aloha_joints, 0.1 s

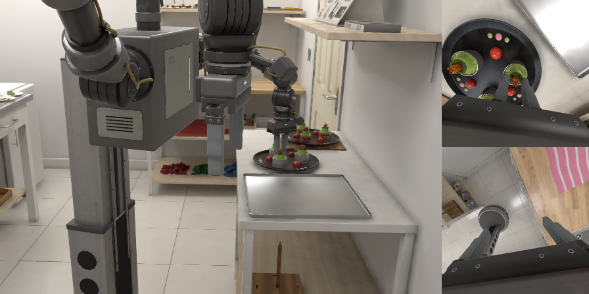R joints -9 131 13 110 -75 38 124, 386 -507 1302, 0 0 -100, 0 -100 0, 110. L joints 92 86 -117 100 -65 -4 59, 334 606 957, 0 0 -100, -70 -71 0, 25. Torso joints 870. Base. Camera 541 -1146 1521, -24 92 -30, 97 25 2
[1.598, 1.499, -2.041, 1.743, -1.134, -0.072, 1.025, 0.23, -0.157, 2.283, 0.233, 1.928, -1.307, 0.659, 2.163, 1.00, 0.870, 0.000, 0.000, 0.000]

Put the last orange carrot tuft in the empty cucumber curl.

[1.613, 1.507, -2.029, 1.752, -1.161, -0.071, 1.027, 0.28, -0.157, 2.283, 0.233, 1.928, -1.307, 0.659, 2.163, 1.00, 0.870, 0.000, 0.000, 0.000]
